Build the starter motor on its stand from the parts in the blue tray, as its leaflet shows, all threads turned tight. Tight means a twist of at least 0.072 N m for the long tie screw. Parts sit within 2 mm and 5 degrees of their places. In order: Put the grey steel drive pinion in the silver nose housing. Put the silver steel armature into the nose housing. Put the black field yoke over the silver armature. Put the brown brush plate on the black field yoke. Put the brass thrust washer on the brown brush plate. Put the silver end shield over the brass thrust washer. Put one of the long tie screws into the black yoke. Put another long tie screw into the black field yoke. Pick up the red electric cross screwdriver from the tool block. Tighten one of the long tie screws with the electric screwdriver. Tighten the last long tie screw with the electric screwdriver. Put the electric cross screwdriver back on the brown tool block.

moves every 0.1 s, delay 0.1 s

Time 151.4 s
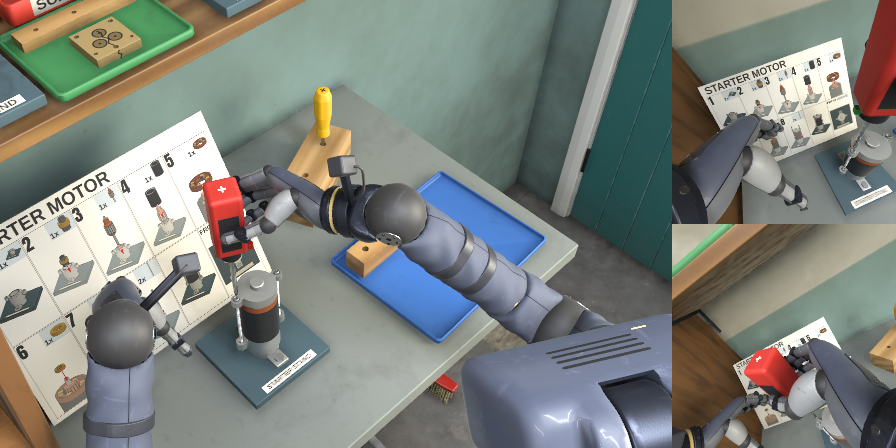C549 R468701429412538471468498595036t515519625i522570626m504570625r488570621l473566609e579738413 L445733412528592527569500427096t515512623i521394624m504394625r487393622l472396602e446745324

hold
hold
hold
R501494499t501533490i500486496m501488495
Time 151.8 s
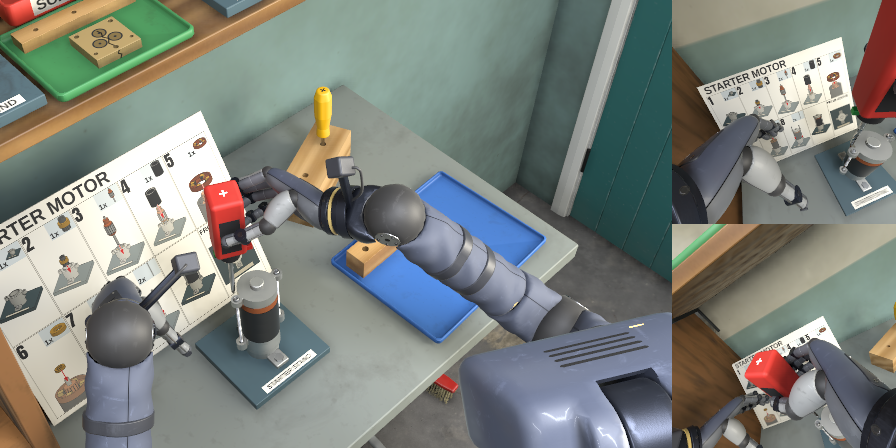C549 R468702430412538471468498595036t512519625i521569625m504570625r488571622l472567609e579738413 L444733412529592527569500427096t515512623i521394624m504394625r487393622l472396602e446745324

R501492499
R500493500
Rt502533490
hold
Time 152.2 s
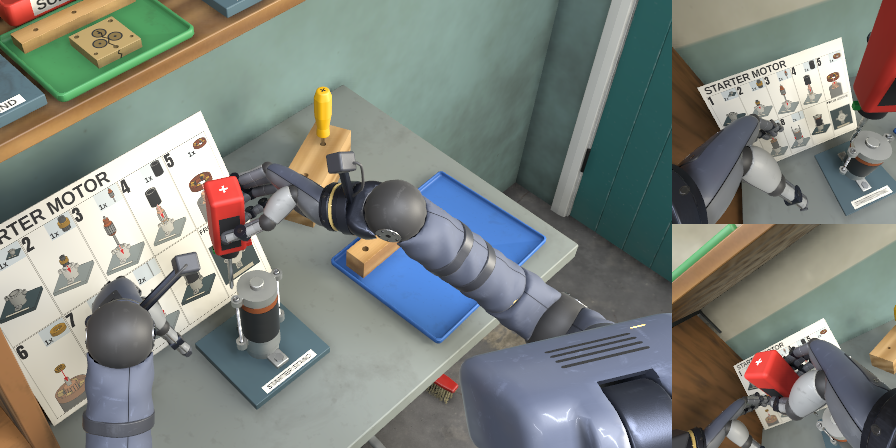C549 R468700430412538471468498595036t512518625i522569625m505570625r488571622l472567609e578737414 L444733412529592527569500427096t515512623i521394624m504394625r487393622l472396602e446745324

R501499499
Rt503534490r500496499
hold
hold
R500499500498500499500
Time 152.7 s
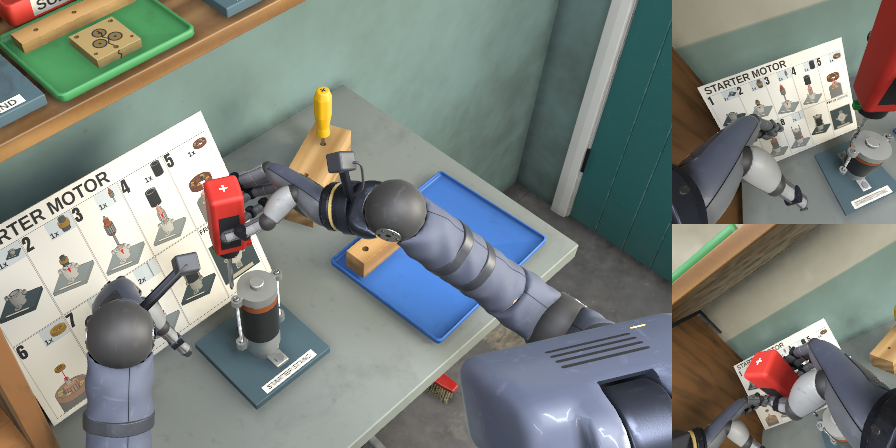C549 R468700429412538471468498595036t513518625i522569625m505570625r488571622l473567609e578737414 L444733412529592527569500427096t515512623i521394624m504394625r487393622l472396602e446745324

R500498499496500498500t504534490
R500497499496500497500
R500497499496500498500
hold
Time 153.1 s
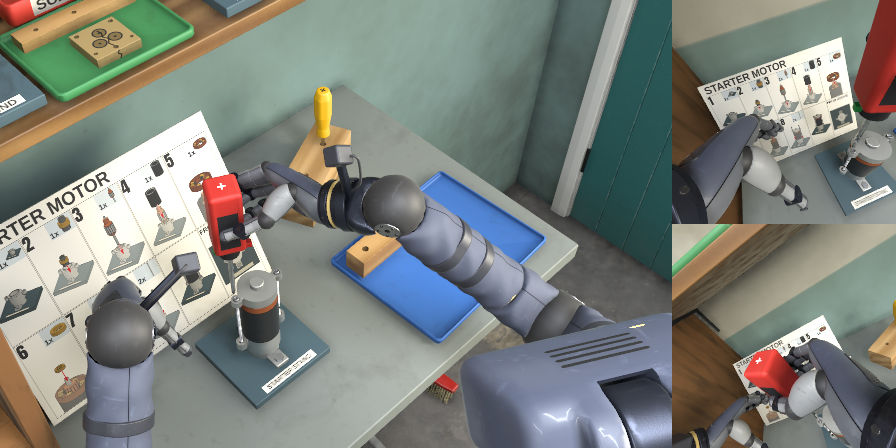C549 R468700429413539469468503595036t514518625i522569625m505570625r488571622l473566609e577736414 L444733412529592527569500427096t515512623i521394624m504394625r487393622l472396602e446745324

R501499500499500499500
hold
hold
hold
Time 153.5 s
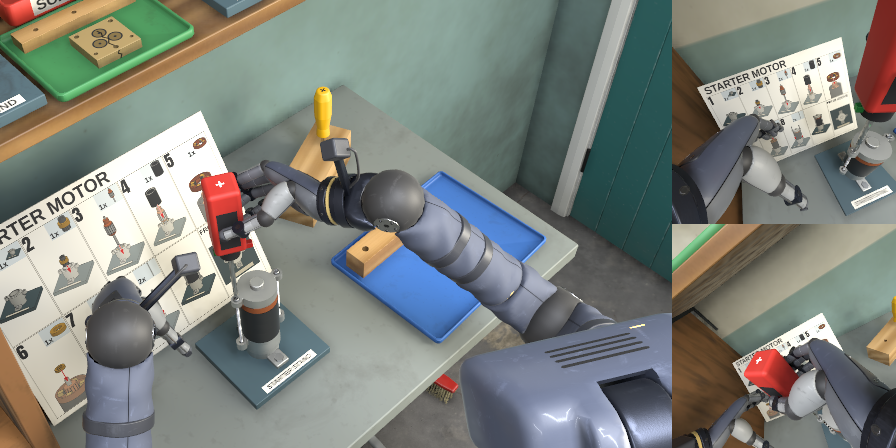C549 R468699429414540468468506595036t514518625i522569625m505570625r488571621l473566609e576735415 L444733412529592527569500427096t515512623i521394624m504394625r487393622l472396602e446745324

R501500499501500501500
R501500499502500502500
R501500499502500501500t504534490m500489496l500498500
hold
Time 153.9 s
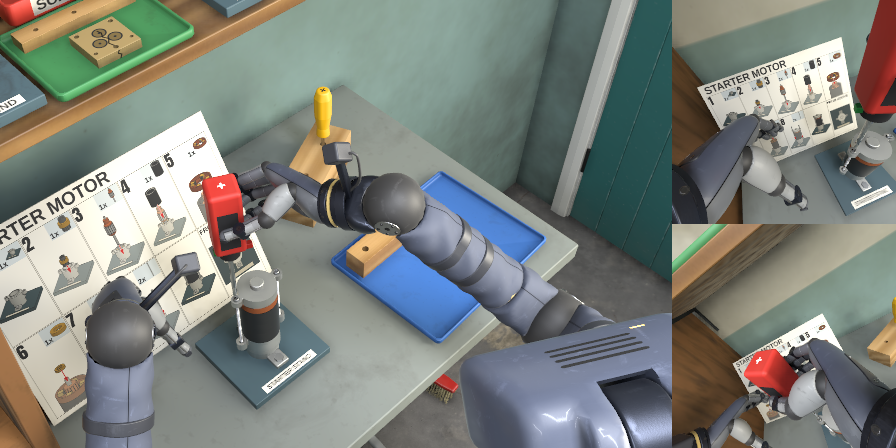C549 R468700429413539469468504595036t514518625i522569625m505570625r488571621l473566609e577736414 L444733412529592527569500427096t515512623i521394624m504394625r487393622l472396602e446745324

hold
hold
Ri499486496l501500500
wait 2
R500500500501500500500
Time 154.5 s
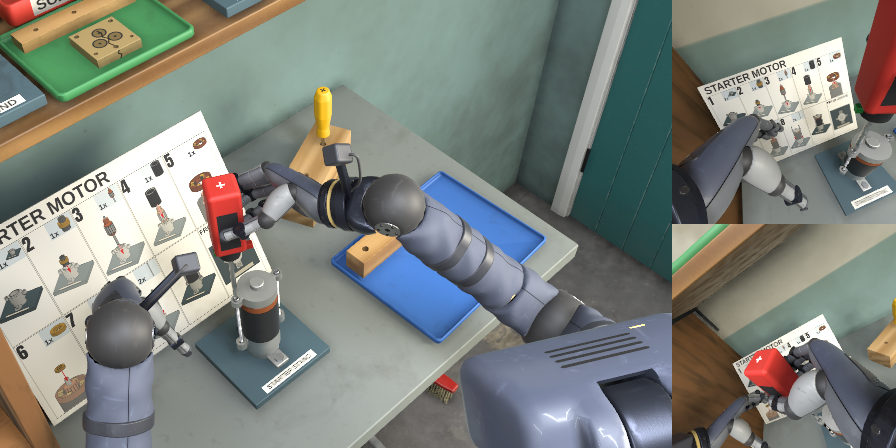C549 R468700429413539469468503595036t515519625i522569625m505570625r488571621l473566609e577736414 L444733412529592527569500427096t515512623i521394624m504394625r487393622l472396602e446745324

R500502501502500501500
R500504501
R501505500
hold
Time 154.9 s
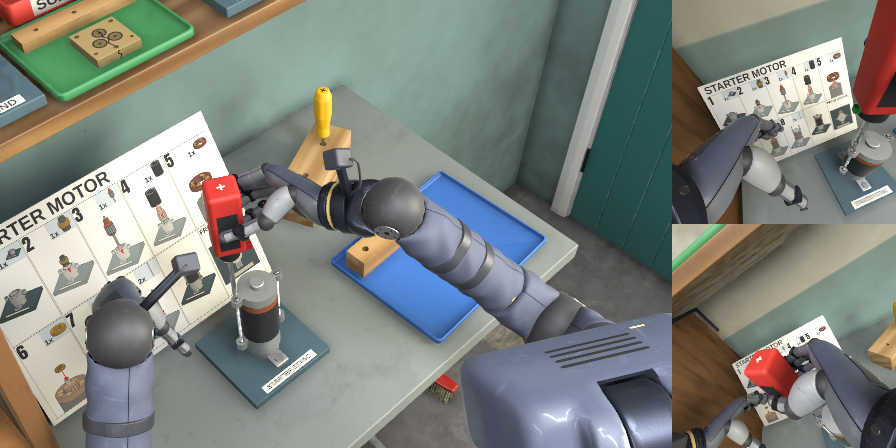C549 R468701430413539470468501595036t515519625i522569625m505570625r488571621l473566609e578737414 L444733412529592527569500427096t515512623i521394624m504394625r487393622l472396602e446745324

hold
R500501500i499485496l500498499
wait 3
R500504500
R500506500
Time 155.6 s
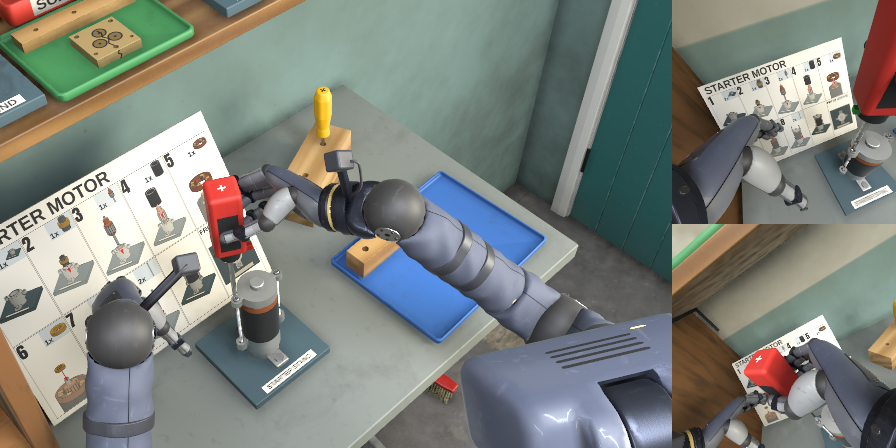C549 R468701430413539470468501595036t516519625i522569625m505570625r488570621l473565609e578737414 L445733412528592527569500427096t515512623i521394624m504394625r487393622l472396602e446745324

R500506500
hold
R499506500
hold
